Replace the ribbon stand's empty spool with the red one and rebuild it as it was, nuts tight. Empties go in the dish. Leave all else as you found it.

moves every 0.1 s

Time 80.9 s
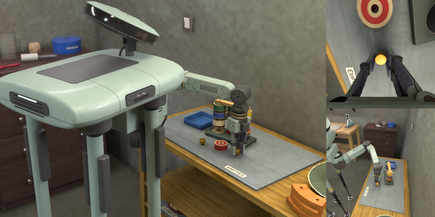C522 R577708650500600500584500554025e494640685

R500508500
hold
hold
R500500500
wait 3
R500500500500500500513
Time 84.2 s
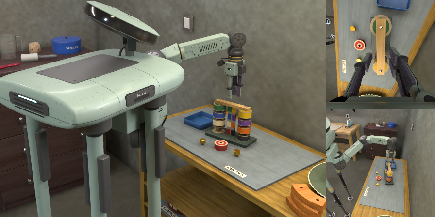C522 R577660693499600500564501577042e491623679

hold
hold
hold
hold
R501505500
R501510499
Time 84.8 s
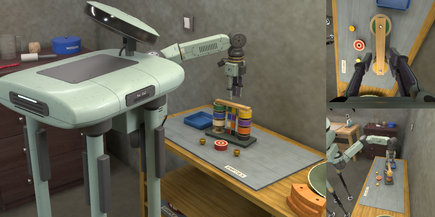C522 R577662693500600500564500577042e491623679

R500516499
R500519500e496512506
R500518500
R500513500
R500506500
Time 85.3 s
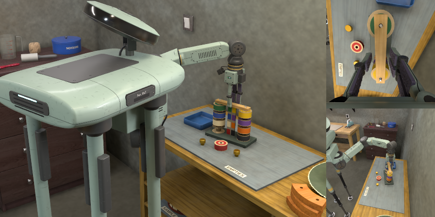C522 R577670693500600500564500577042e490628681

R500503500
hold
hold
R500500500500500499478
hold
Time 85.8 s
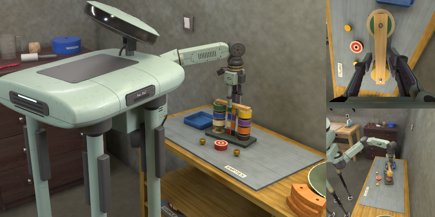C522 R577670693500600500564500577038e489628681

hold
hold
hold
hold
R500499500
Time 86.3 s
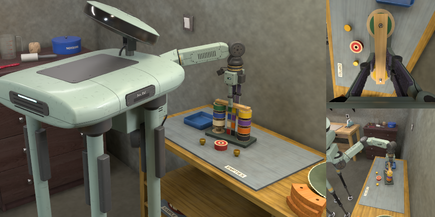C522 R577670693500600500564500577024e489628681

R500496500
R500491500
R500487500
R500486500
R500489500
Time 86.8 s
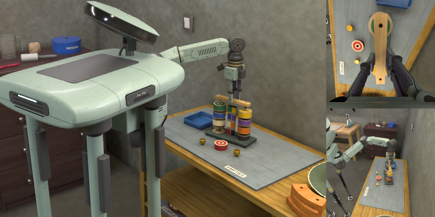C522 R577665693501600500564500577024e490626680

R500494500
hold
hold
hold
R505499503
R511499507
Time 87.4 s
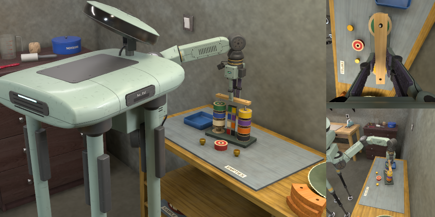C522 R578664693501600500564500577024e491625680

R522501510
R533503510
R542506503
R547510495
R544514485
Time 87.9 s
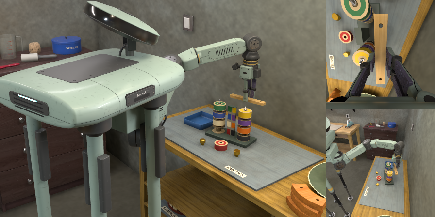C522 R596666696500600499564501577024e511628677

R541518477
R536521471
R532524468
R527527466
R522528465
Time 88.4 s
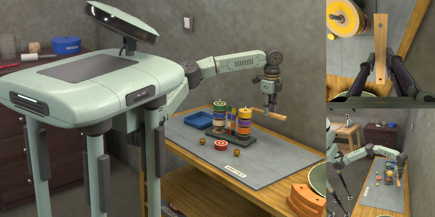C522 R616678680500600500564500577024e527633672

R517531464
R513533465
R508535467
R505537468
R500535474e504517503
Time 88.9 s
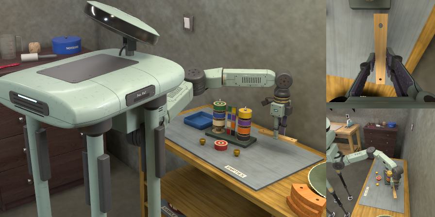C522 R622697661500600500564499577024e532640671

R497533480e502517504
R497525490
R498517496
R499510500
R500506501
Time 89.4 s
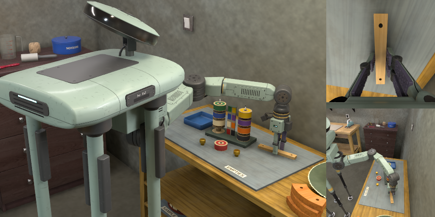C522 R621710656500600500564500577024e532646673

R500503500
hold
hold
R500501500500500500518
hold
hold
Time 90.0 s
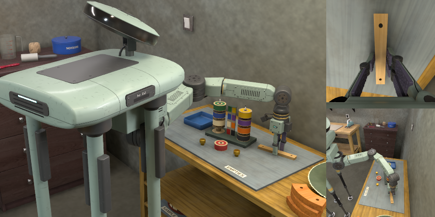C522 R621710656500600500564500577028e532647673

hold
hold
hold
R500497500500500500533
R500491500
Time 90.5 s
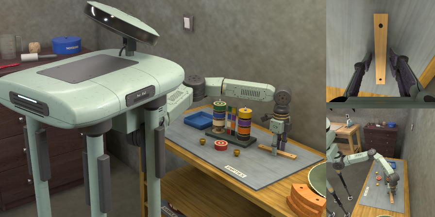C522 R621710656500600500564500577043e532646673

R500479500
R499466501499500499500
R495457504498500498500
R490453509497500497500
R483453515496500496500
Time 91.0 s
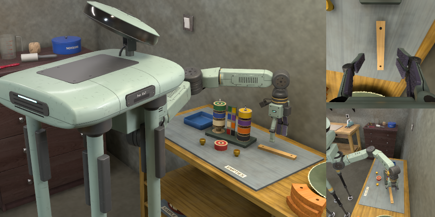C522 R619691658503600498564500577075e528638673

R476458520495500495500
R471465525495500495500
R467470529495500495500
R465475529496500495500e459500514
R463478531496500495500
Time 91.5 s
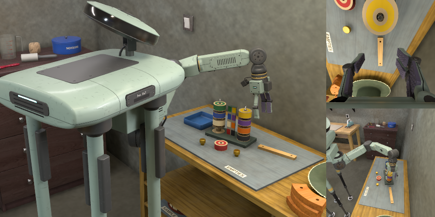C522 R602672671514598489564499577075e506633680

R462482533495500496500
R462486533495500496500
R461488534495500495500
R460490534495500495500
R460493534495500495500
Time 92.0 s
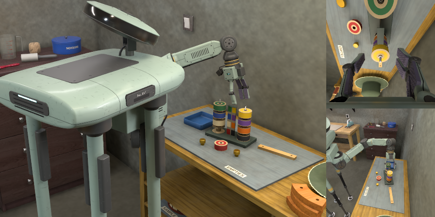C522 R581664690524595481564500577075e483637684

R461497534496500496500e468514502
R460502534496500496500e470518502
R460508534496500495500
R464517531495500495500
R470528526495500495500
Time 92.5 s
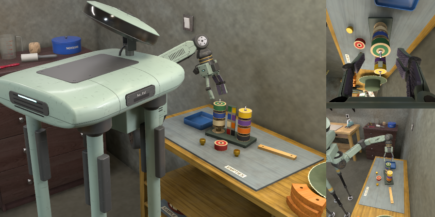C522 R561665706532591474564499577075e466647685

R480537518496500496500
R490542509497500497500
R499538501498500498500
R504526496499500499500
R505514495
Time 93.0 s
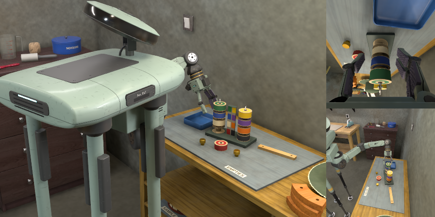C522 R554686712538587468564500577075e459660685

R504506496
R503502498
hold
hold
R500500500
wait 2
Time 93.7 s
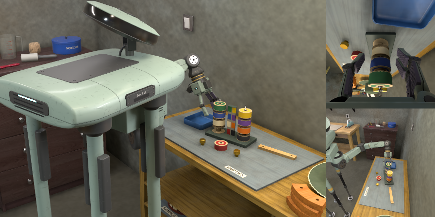C522 R556687711538587468564500577075e459661685

R503503497
R508506494
R513511489
R516514485
R515512488500500499500
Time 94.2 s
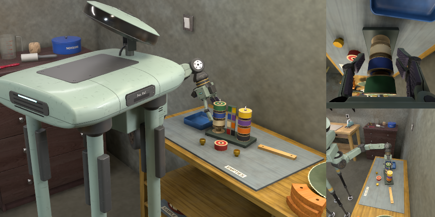C522 R562692705538587468564500577075e461663685

R511508491
R506505495
R503503497
hold
hold
R500500500500500500477
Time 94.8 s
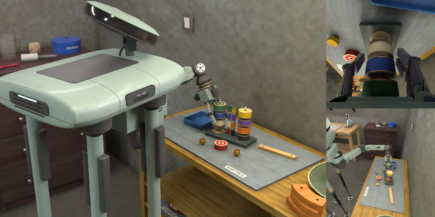C522 R564694703539586468564500577075e462665685

hold
hold
hold
hold
hold
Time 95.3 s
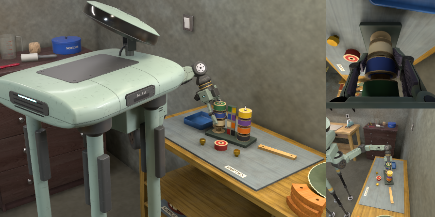C522 R564694703539586468564500577057e462665685

hold
hold
R500499500
R500495500
R500489500e503497501
R500479500e504491501
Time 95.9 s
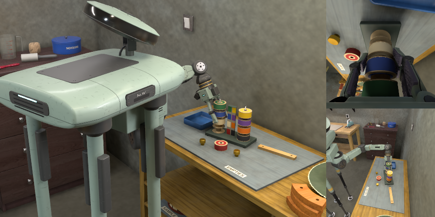C522 R564692704539586468564500577057e462664686

R500470500e505484501
R500462500e507480501
R500459500
R500459499
R500462499
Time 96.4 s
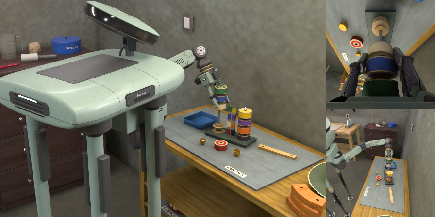C522 R564672703539586468564500577057e466653686

R500471500
R500480500
R500488500
R500494500
R500497500
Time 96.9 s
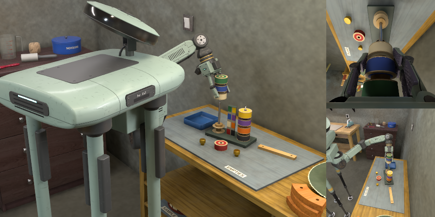C522 R564662703538586468564500577057e468647685

hold
hold
R498496500
R493492500
R482493500
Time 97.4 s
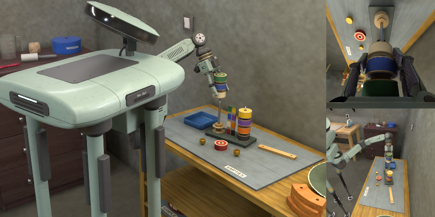C522 R562660703539586468564500577057e467646685

R472498499
R462509499
R458520499
R460529500e465525491
R464536501e470529491
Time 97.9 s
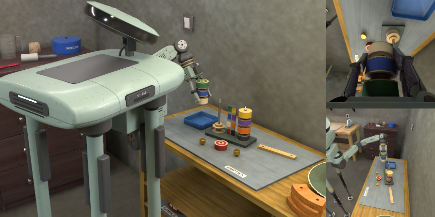C522 R541670703539586468564499577057e449654681

R468543502
R474545502
R480547502
R483548503
R488545503
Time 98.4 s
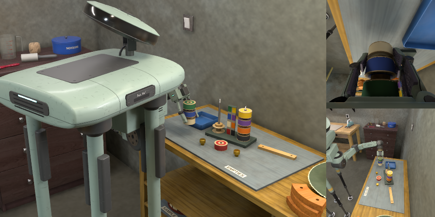C522 R529696704539586468564500577057e437670674

R493538503
R497528502
R499520501
R500513500
R500507500
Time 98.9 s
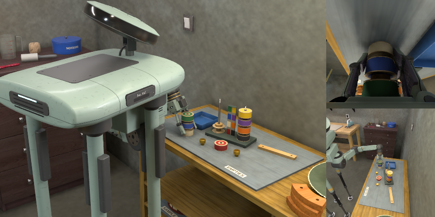C522 R528708704539586468564500577057e434678672

R500503500
hold
hold
R500500500
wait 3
R500500500500500500518
hold
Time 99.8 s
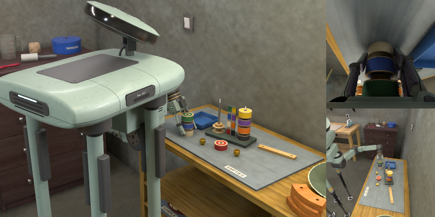C522 R528708705539586468564500577060e434678672

hold
hold
hold
hold
R499499501
R495496504
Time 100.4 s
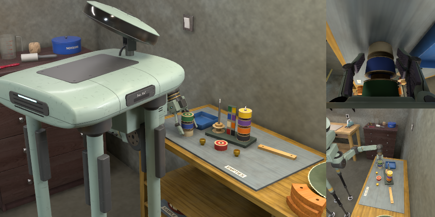C522 R527708705539586468564500577075e434678672

R489491510
R481484517
R477475520
R479464519
R488456515e503463505
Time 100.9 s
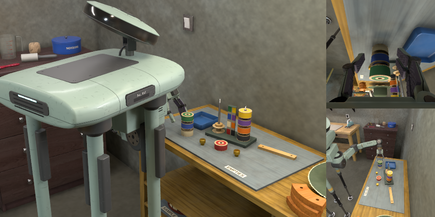C522 R517694714539586468564500577075e433671672

R502455509e507459506
R515461504
R529471498
R541483493
R548497490
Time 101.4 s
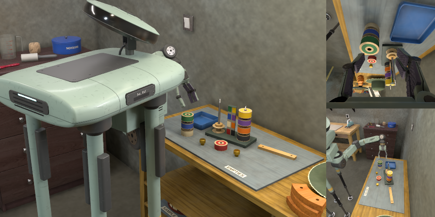C522 R531678714538587468564500577075e442655677

R549508489
R549516488
R545521489
R542525489
R534525491
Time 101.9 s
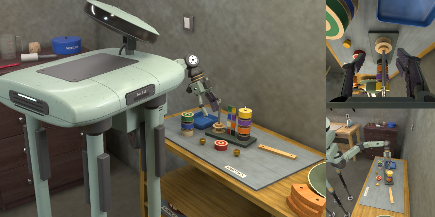C522 R557688708538587467564501576075e456657684

R521521493
R511516495
R504509498
R501505499
hold
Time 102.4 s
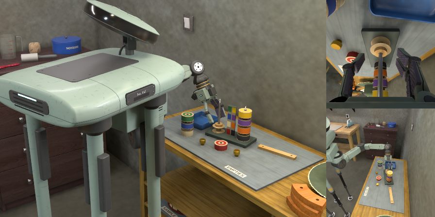C522 R561694706538586468564500577075e459660685

hold
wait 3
R501504499
R503508498e502507501
R505514496e502510501
R506518495e501510500
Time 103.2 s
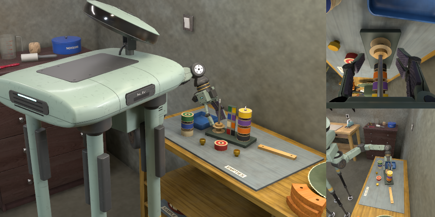C522 R562698705539586468564500577075e460663685

R505515496e501508500
R504510497
R502507498
R501504499
hold
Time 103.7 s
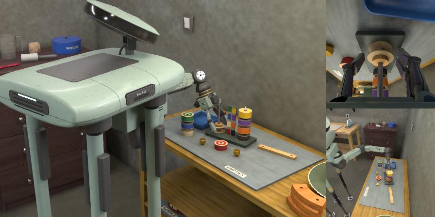C522 R564703703539586468564500577075e460666685

hold
R500500500500500500478
hold
hold
hold
